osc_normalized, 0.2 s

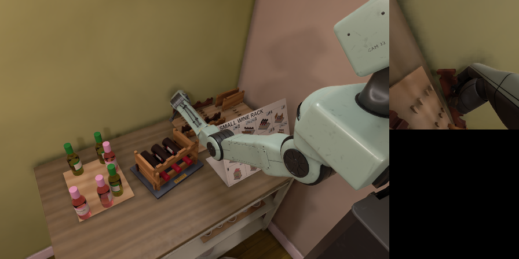R 877 -53 89, 15 -64 -75, 98 17 5, 6, tips 20 44 148, 31 70 149, 9 69 150, -13 52 68. Base. Camera -141 429 1012, 63 -34 -70, -42 -91 6

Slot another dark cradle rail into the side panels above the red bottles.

[0.001, 0.000, 0.012, 0.000, 0.000, 0.000, 1.00, 0.000, 0.000, 0.000, 0.000, 0.000, 0.000, 0.000, 0.000, 0.000, 0.000, 0.000, 0.000, 0.000, 0.000, 0.000]
